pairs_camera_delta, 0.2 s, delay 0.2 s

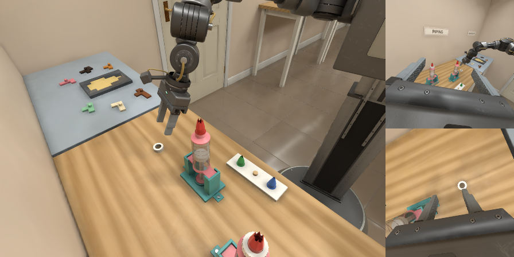R -86 -12 618, -32 82 48, -45 -58 68, 57. L 461 -78 165, -98 -1 20, 16 -60 79, 110. Base. Camera 536, -6 -74 -67

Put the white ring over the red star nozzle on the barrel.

R: position x=-37 y=+39 z=+70 rotation rx=-0.1 ry=+2.5 rz=+2.8 | L: position x=+0 y=+0 z=+0 | base forward=+0 left=+0 turn_left=+0.0
